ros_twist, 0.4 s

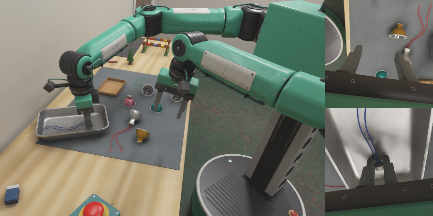R 725 -324 17, -8 2 -100, -31 -95 0, 16. L 548 -135 123, 10 -12 -99, 67 -73 16, 62. Camera 941 302 538, -53 -63 -57, -80 59 10

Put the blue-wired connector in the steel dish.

right_twist: {linear: {x: 0.002, y: 0.000, z: 0.000}, angular: {x: 0.00, y: 0.00, z: 0.00}}
right_gripper: {position: 0.036}
left_twist: {linear: {x: 0.002, y: 0.000, z: 0.001}, angular: {x: 0.00, y: 0.00, z: 0.00}}
left_gripper: {position: 0.062}
